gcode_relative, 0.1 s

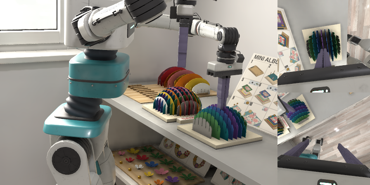R 329 -200 326, 0 0 -100, 0 -100 0, 128. L 485 60 116, 0 1 -100, -80 -60 -1, 1. Base. Camera 334 -1607 573, -9 96 -25, 99 11 4

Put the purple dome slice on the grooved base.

T2 G91 G1 X0.2 Y-0.2 Z-0.5 A0.0 B0.0 C0.0 S0.2
